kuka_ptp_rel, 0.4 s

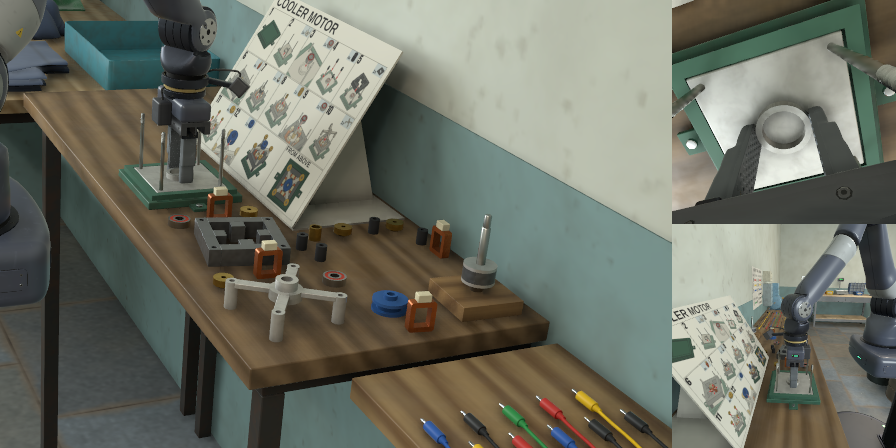R joints -33 47 90 0 43 32, 441 246 852, 0 0 -100, 1 -100 0, 42. Torso joints 518. Camera -128 -1303 1442, 45 81 -37, 89 -44 10

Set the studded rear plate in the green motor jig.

PTP_REL {A1 0.06, A2 0.31, A3 -0.10, A4 -0.05, A5 -0.12, A6 -0.02}
GRIP(53.6)
